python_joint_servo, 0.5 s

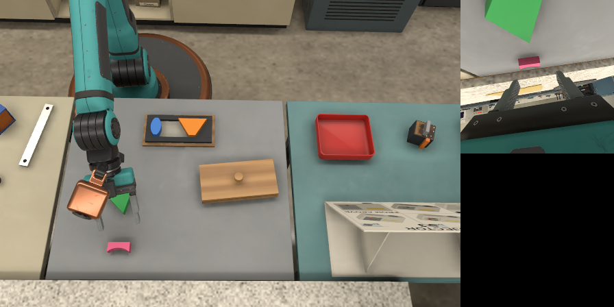R joints -7 -6 118 13 21 -15, 730 96 76, 73 16 -67, -21 98 1, 74. Camera 1022 325 1050, -44 3 -90, 0 100 3
arm.servo_j([-0.116, -0.107, 2.053, 0.219, 0.363, -0.266])
arm.gripper.move(0.074)

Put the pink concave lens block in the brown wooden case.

arm.servo_j([-0.157, -0.035, 1.998, -0.332, 0.343, 0.408])
